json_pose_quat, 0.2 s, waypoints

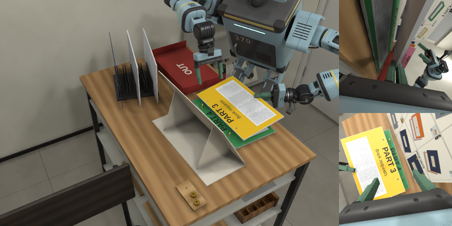R 578 24 188, 17 34 -92, 85 -53 -3, 92. L 432 196 74, 52 -84 -14, 14 -8 99, 5. Base. Camera 1614 571 1020, -60 -45 -66, -60 80 0
{"right": {"position": [0.578, 0.024, 0.188], "rotation": [0.108, -0.860, -0.472, -0.161], "gripper": 0.092}, "left": {"position": [0.432, 0.196, 0.074], "rotation": [0.636, 0.719, 0.233, 0.154], "gripper": 0.005}, "base": [0.000, 0.000, 0.000]}

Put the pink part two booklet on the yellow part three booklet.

{"right": {"position": [0.577, -0.021, 0.205], "rotation": [0.114, -0.847, -0.486, -0.180], "gripper": 0.052}, "left": {"position": [0.449, 0.190, 0.074], "rotation": [0.647, 0.713, 0.223, 0.152], "gripper": 0.000}}
